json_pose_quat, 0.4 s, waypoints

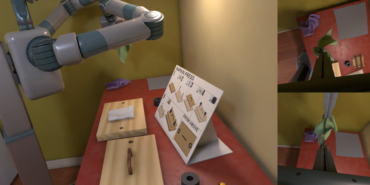R 551 102 409, 38 55 -74, 82 -57 0, 2. L 625 211 433, 1 0 -100, 80 -59 0, 2. Base. Camera -73 -1126 565, 47 80 -36, 83 -54 -14
{"right": {"position": [0.551, 0.102, 0.409], "rotation": [0.167, -0.828, -0.431, -0.317], "gripper": 0.002}, "left": {"position": [0.625, 0.211, 0.433], "rotation": [0.001, 0.893, 0.451, 0.003], "gripper": 0.002}, "base": [0.000, 0.000, 0.000]}

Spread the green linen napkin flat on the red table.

{"right": {"rotation": [0.167, -0.828, -0.431, -0.318], "gripper": 0.000}, "left": {"position": [0.624, 0.212, 0.432], "gripper": 0.040}}
